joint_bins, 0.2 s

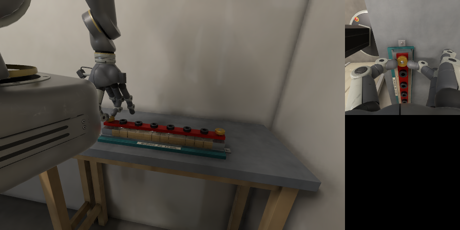R joints -7 19 19 140 -22 26 21, 368 147 72, 0 0 -100, 98 21 0, 21, tips 0 -24 159, 30 107 171, 0 21 160, -30 99 175. Torso joints 817. Base. Camera 15 -262 268, 85 41 -33, 45 -89 5

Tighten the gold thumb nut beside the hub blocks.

121 127 121 128 135 128 153 11 128 128 128 128 128 127 128 128 128 128 126 129 128 128 128 128
